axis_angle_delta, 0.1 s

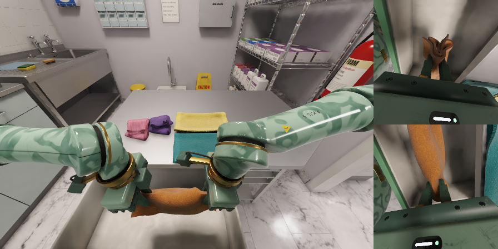R 361 -55 858, 0 16 -99, 100 0 0, 17. L 357 110 859, -1 -19 -98, 100 0 -1, 17. Base. Head 0 40. Camera 226 0 1222, 77 0 -64, 0 -100 0

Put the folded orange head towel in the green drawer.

right position: -0.1 -0.1 -3.9; rotation: 0.31 -0.91 -0.27 0.2; gripper: 1.1
left position: -0.1 0.0 -3.9; rotation: -0.18 -0.80 0.58 0.2; gripper: 1.0
base: 0.0 0.0 0.0
